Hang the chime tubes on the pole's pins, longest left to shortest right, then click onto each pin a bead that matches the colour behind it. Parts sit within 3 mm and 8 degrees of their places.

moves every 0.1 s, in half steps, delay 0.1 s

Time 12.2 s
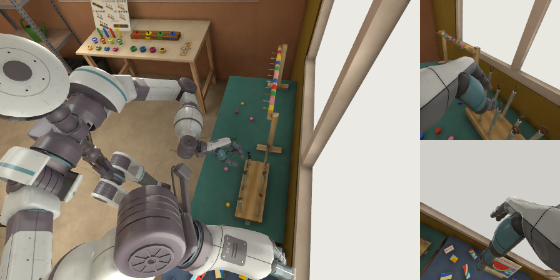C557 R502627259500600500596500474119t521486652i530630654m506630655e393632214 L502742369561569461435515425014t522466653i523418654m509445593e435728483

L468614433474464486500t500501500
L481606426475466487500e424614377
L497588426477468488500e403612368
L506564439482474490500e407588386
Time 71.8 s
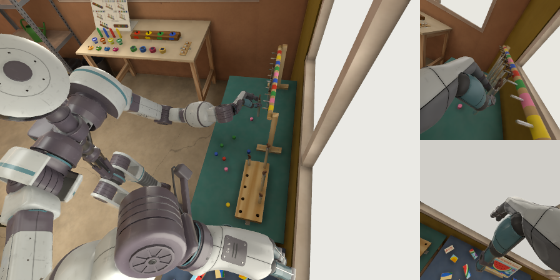C557 R502627259500600500596499474119t521486652i530630654m506630655e393632214 L540743462586550507508500400002t522457653i524425655m509444579e396760468

L508498507e506498501
Le503498499
hold
hold
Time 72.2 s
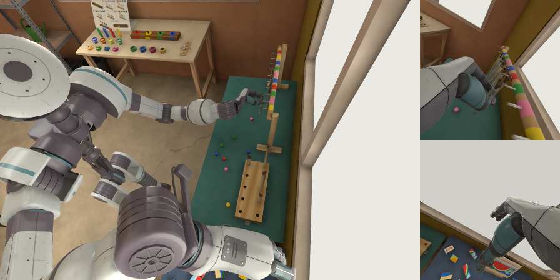C557 R502627259500600500596500474119t521486652i530630654m506630655e393633214 L542743465586550507508500400002t522457653i524425655m509444579e398759469

L507502495501498498500
L519500490499496497500
L530500487499496497500
L532500488
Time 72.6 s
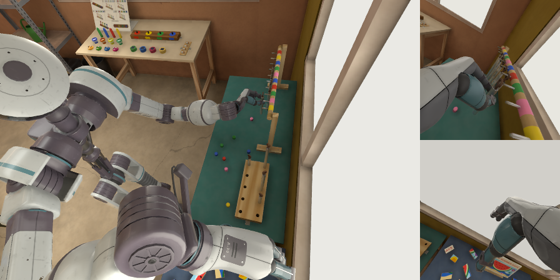C557 R502627259500600500596500474119t521486652i530630654m506630655e393633214 L544743464587549508510500400002t522457653i524425655m509444579e400759468

L528502490e526494489
L524500493e523494495
L515502497
L505506498
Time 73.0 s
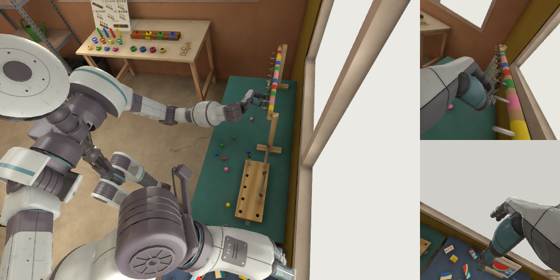C557 R502627258500600500596500474119t521486652i530630654m506630655e393632214 L550743462587549509511500401002t522457653i524425655m509444579e405758465

hold
hold
hold
Lt501494498i501506498
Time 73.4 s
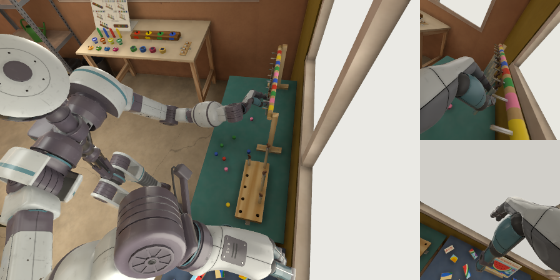C557 R502627259500600500596500474119t521486652i530630654m506630655e393633214 L551743462587549509511499401002t522457653i524425655m509444579e406758464

L500502500t500498499i500502499
Lt500501500i500499500
hold
Lt500501500i500499500
Lt500501500i500499500
Lt500503500i499497500
Lt500507500i499494500m500501503
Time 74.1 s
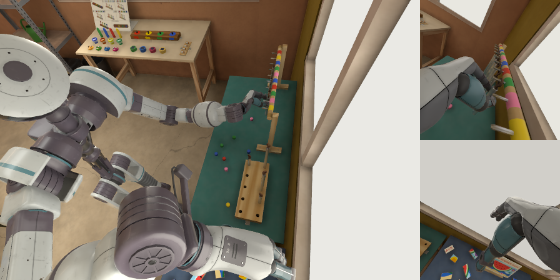C557 R502627259500600500596500474119t521486652i530630654m506630655e393633214 L551744462587549509511499401005t521459653i524423655m509444579e406759464

Li499495500m500501504
Li500498500m500501509
Lm500500505
Lm500500503
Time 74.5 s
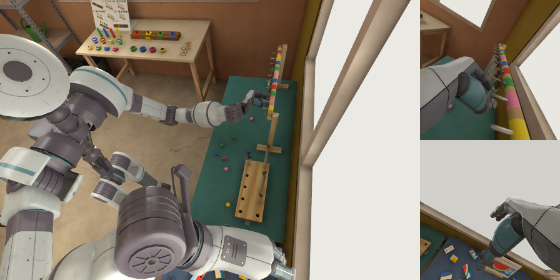C557 R502627259500600500596500474119t521486652i530630654m506630655e393633214 L551744462587549509511499401013t521465653i523418655m509445586e406759464

Lm500500503
hold
Lm500500503
Lm500500503
L497498501
L485492499m500500502
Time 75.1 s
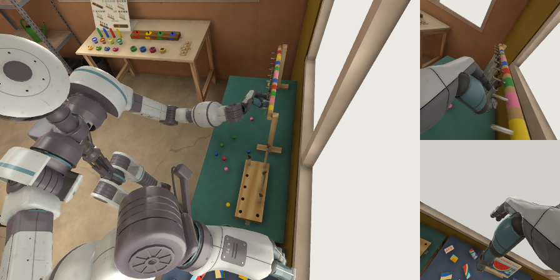C557 R502627259500600500596500474119t521486652i530630654m506630655e393633214 L551744462587549509511499401013t521465653i523418655m509445590e406759464

L470488493500504500500m500500502
L455494473498516499500
L446508453497528496500e429506539
L438524425497538496500e412504548
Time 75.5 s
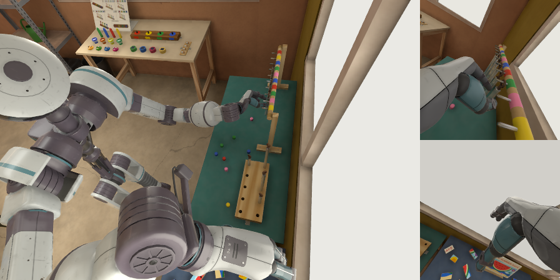C557 R502627259500600500596500474119t521486652i530630654m506630655e393633214 L546742459587549505506499400013t521465653i523418655m509446593e401760466

L437536407497544494500e408500548
L440540392497548494500e415496543
L448538385497550494500e431492542
L460528380496550495500e456486540
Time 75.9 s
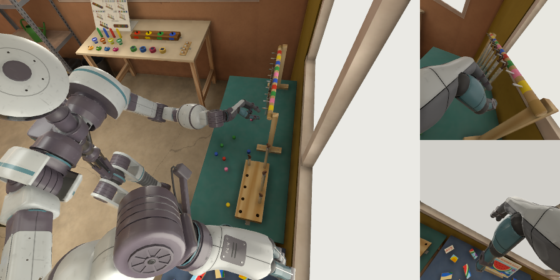C557 R502627259500600500596500474119t521486652i530630654m506630655e393632214 L533748441587546480478498402013t521465653i523418655m509446593e384760474

L469520376496552495500e478484536
L480508373496552495500e501480532
L487506370496550495500e520480529
L494500369497550494500e539478524
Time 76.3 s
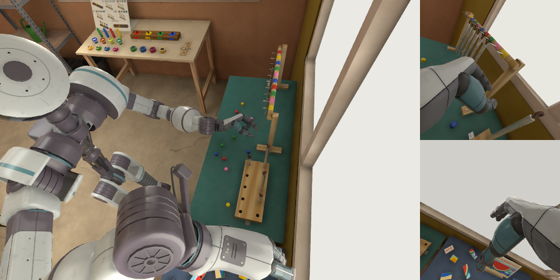C557 R502627259500600500596500474119t521486652i530630654m506630655e393633214 L526752415576542451447497415013t521465653i523418655m509446593e378757480

L499500368497550494500e553476520
L506498367496550495500e570472518
L514498369496550495500e586468513
L525506379496550495500e599462511
